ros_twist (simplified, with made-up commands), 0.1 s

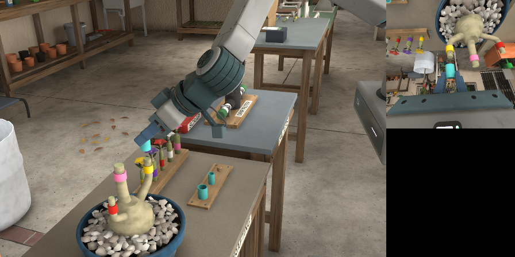R 678 335 256, 73 -10 -67, 14 99 0, 21. Base. Camera 436 1054 620, 17 -89 -42, -98 -17 -4

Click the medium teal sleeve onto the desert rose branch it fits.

twist: {linear: {x: -0.006, y: 0.010, z: -0.047}, angular: {x: 0.00, y: 0.00, z: 0.00}}
gripper: {position: 0.000}
cmd_vel: {linear: {x: 0.000, y: 0.000}, angular: {z: 0.00}}
